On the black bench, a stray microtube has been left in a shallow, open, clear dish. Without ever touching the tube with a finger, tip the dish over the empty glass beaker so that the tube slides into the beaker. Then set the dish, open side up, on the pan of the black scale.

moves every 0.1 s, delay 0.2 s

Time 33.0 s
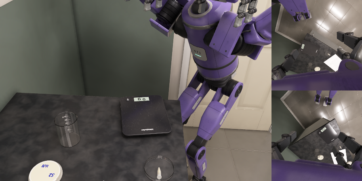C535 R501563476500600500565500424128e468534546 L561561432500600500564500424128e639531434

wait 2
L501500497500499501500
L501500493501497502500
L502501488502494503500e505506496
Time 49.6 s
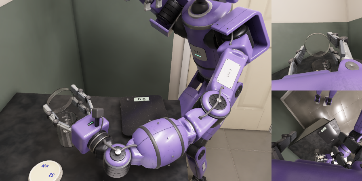C535 R501563476500600500565500424128e468534546 L442613397431475568570500571082e556623401

hold
hold
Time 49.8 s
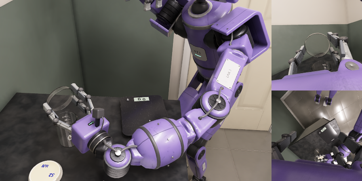C535 R501563476500600500565500424128e468534546 L442612397431473567570500572082e556624401

L501498501498500498500
L502496502496500496500
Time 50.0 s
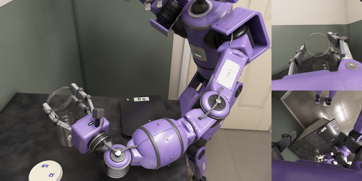C535 R501563476500600500565500424128e468534546 L442612397431473567570500572082e556624401

L505492504492500493500
L509490506489501489500
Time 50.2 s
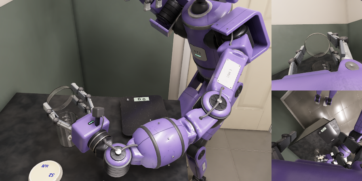C535 R501563476500600500565500424128e468534546 L443611397430477568570500572082e558622400

L514490508488501487500
L519491509487500487500
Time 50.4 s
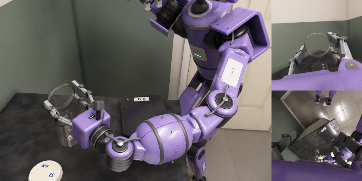C535 R501563476500600500565500424128e468534546 L444609399429488570570500571082e562618396

L523493510487500487500e532465484
L526494510487501487500
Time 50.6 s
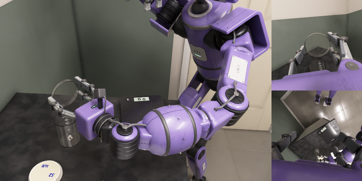C535 R501563476500600500565500424128e468534546 L448607401428502570570500572082e569612393

L528496511487501487500
L529498511487501487500
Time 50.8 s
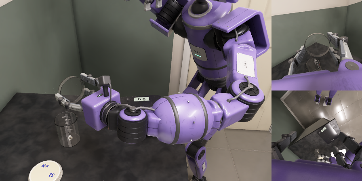C535 R501563476500600500565500424128e468534546 L454606403429516569570500572082e576603390

L530499510487500487500
L531500511487501487500
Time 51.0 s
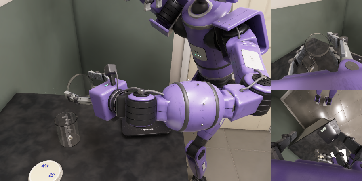C535 R501563476500600500565500424128e468534546 L460606406432530567570500572082e583596388

L532502511487501487500
L531504511487501487500
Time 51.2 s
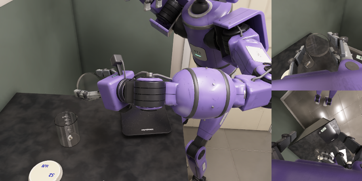C535 R501563476500600500565500424128e468534546 L467606408435543563570500572082e589590388

L529505511487501487500
L528507510487500486500
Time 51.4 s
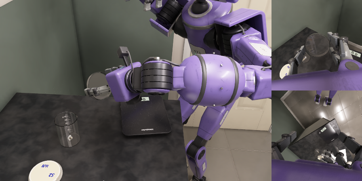C535 R501563476500600500565500424128e468534546 L474607411440555558570501571082e594584388

L527508509488500486500e510479504
L527509509488501487500
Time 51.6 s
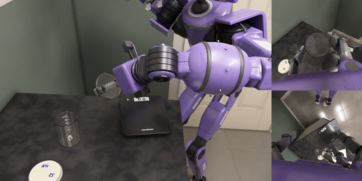C535 R501563476500600500565500424128e468534546 L481608413446566552570500572082e597580389

L525511509487501487500
L523513508487500487500
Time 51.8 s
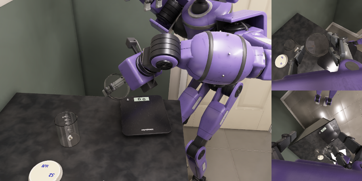C535 R501563476500600500565500424128e468534546 L487610415453576546570500571082e599576390

L520515508487500487500
L518516507487500486500
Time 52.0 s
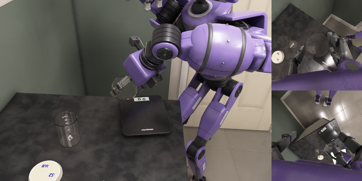C535 R501563476500600500565500424128e468534546 L492613417461584537570501571082e599573390

L516516507487500486500
L515518506488500487500
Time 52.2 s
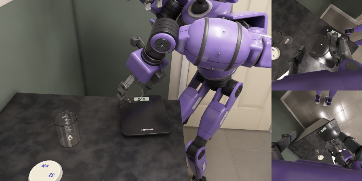C535 R501563476500600500565500424128e468534546 L496617418470591528570501571082e597572391

L513520505488501487500
L512522504487501487500e478492504
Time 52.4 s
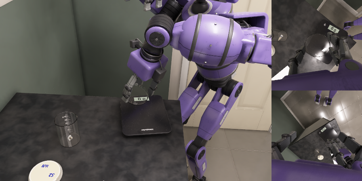C535 R501563476500600500565500424128e468534546 L499621420480596519570500572082e594570391

L511527504488500488500
L510532504490500489500
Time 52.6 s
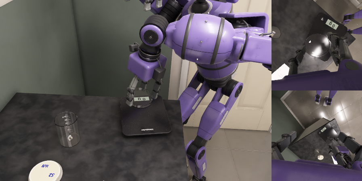C535 R501563476500600500565500424128e468534546 L502626421490599510570500571082e589569392

L508532502494500493500
L504527500
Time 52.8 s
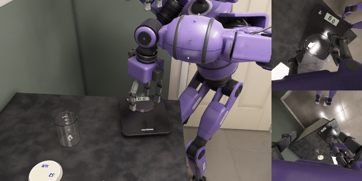C535 R501563476500600500565500424128e468534546 L504633422498600502570500571082e585569392

L502520500
L500514501
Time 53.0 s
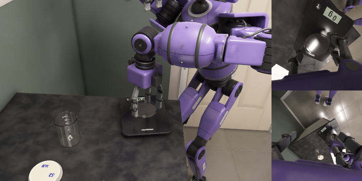C535 R501563476500600500565500424128e468534546 L505639422500600500570500571082e584571392

L500509501
L500505500
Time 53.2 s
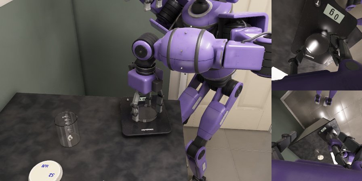C535 R501563476500600500565500424128e468534546 L505642422500600500570500571082e584573391

hold
L500501500
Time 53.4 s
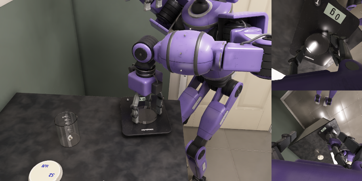C535 R501563476500600500565500424128e468534546 L505643422500600500570500571082e584573391

hold
hold
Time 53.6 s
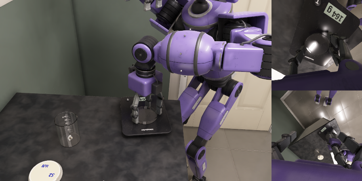C535 R501563476500600500565500424128e468534546 L505643422500600500570500571082e583573391

L500501500500500500517
hold
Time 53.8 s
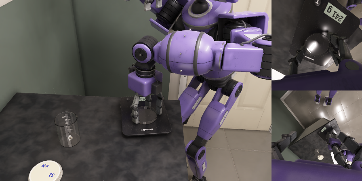C535 R501563476500600500565500424128e468534546 L505643422500600500570500571082e583573391

hold
hold
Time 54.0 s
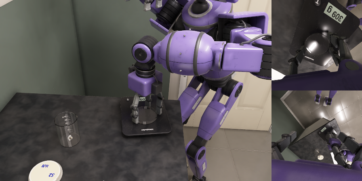C535 R501563476500600500565500424128e468534546 L505643422500600500570500571082e583573391

hold
hold
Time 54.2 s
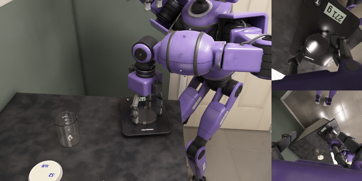C535 R501563476500600500565500424128e468534546 L505644422500600500570500571095e583574391

L500496500500500500529
L500490500
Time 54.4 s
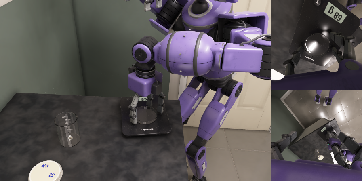C535 R501563476500600500565500424128e468534546 L505644422500600500570500571099e583574391

L500479500
L500466500e503484504
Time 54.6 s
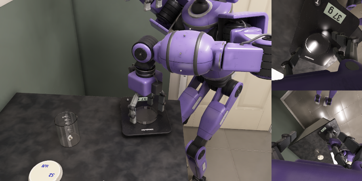C535 R501563476500600500565500424128e468534546 L505642422500600500570500571121e584573391

L500458500e503481505
L500456500e502483505
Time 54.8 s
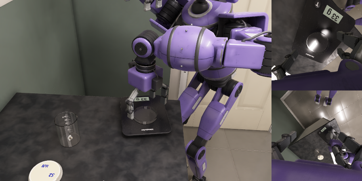C535 R501563476500600500565500424128e468534546 L505634422500600500570500571128e584570392

L500464500e500486505
L499475500
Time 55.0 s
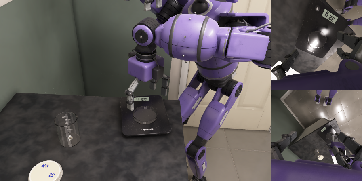C535 R501563476500600500565500424128e468534546 L505625422500600500570500571128e585566393

L499487500
L500495500
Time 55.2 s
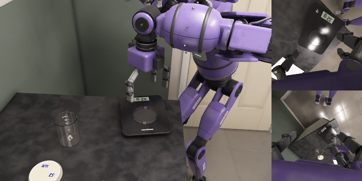C535 R501563476500600500564500424128e468534546 L505619422500600500570500571128e585564394

hold
hold
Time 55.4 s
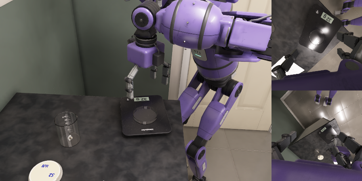C535 R501563476500600500565500424128e468534546 L505617422500600500570500571128e585563394

hold
hold
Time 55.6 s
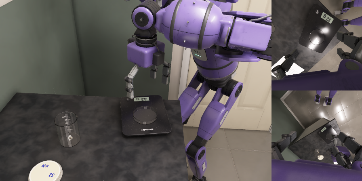C535 R501563476500600500565500424128e468534546 L505617422500600500570500571128e585563394

hold
hold
